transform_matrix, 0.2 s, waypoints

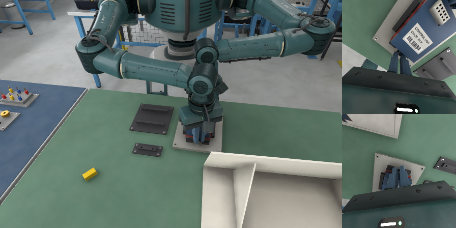R 481 0 892, 1 0 -100, 25 -97 0, 8. L 344 29 893, -1 0 -100, 25 -97 0, 8. Base. Camera 910 -94 1400, -73 2 -68, 6 100 -3
right matrix: 0.968 0.250 0.008 0.481 0.250 -0.968 -0.001 0.000 0.008 0.003 -1.000 0.892; gripper: 0.008
left matrix: 0.968 0.251 -0.010 0.344 0.251 -0.968 -0.001 0.029 -0.010 -0.002 -1.000 0.893; gripper: 0.008
base: 0.000 0.000 0.000

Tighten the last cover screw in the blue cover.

right matrix: 0.970 -0.243 0.007 0.482 -0.243 -0.970 -0.005 -0.004 0.008 0.003 -1.000 0.892; gripper: 0.000
left matrix: 0.971 -0.241 -0.001 0.344 -0.241 -0.971 0.001 0.033 -0.002 0.000 -1.000 0.893; gripper: 0.000
